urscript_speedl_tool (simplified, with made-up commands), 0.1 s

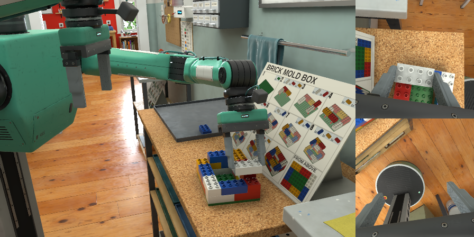R -167 145 584, 0 100 0, -18 0 -98, 110. L 145 351 665, 4 92 -40, -99 -1 -12, 62. Base. Camera 451, -2 33 94, 100 5 0

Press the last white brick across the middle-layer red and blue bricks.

right: speedl(in_tool([0.000, 0.000, 0.000, 0.00, 0.00, 0.00]), a=5)
right: rq_move(0)
left: speedl(in_tool([-0.002, -0.004, 0.004, 0.00, 0.00, 0.00]), a=5)
left: rq_move(132)
set_base([0.000, 0.000, 0.00])
